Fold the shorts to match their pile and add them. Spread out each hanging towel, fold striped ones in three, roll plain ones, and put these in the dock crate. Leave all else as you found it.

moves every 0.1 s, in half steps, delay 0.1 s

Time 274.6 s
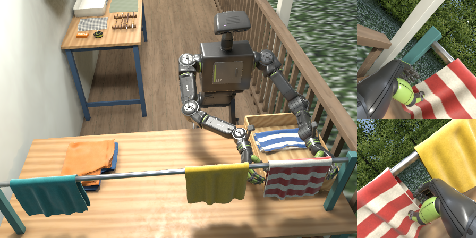C541 R585766465572526436436491424035t515522625i521572626m504572626r488573621l472574609e510761566 L645766468455515412411501545035t515478624i521428625m504428625r488428621l472426609e657779594

R501496502501498502500 L497496503501504497500
R503496501501494504500 L497496503501508497500
R505496503501492504500 L492496502503512495500
R506496505501492504500 L490498503502516493500
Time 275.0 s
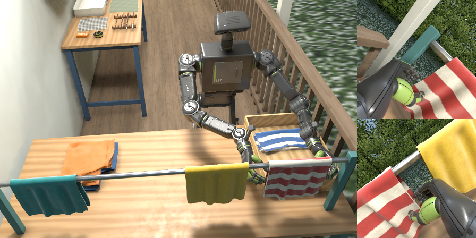C541 R586766465574528439439490422035t515522625i521572626m504572626r488573621l472574609e510760566 L644765468451517414413503550034t515478624i521428625m504429625r488428621l472426609e659777594

R508496504502490506500 L490498501502518493500
R507498502504490505500 L490496503504518492500
R507496502504490505500 L489496504504520492500
R509494503502490506500 L489494504502518493500
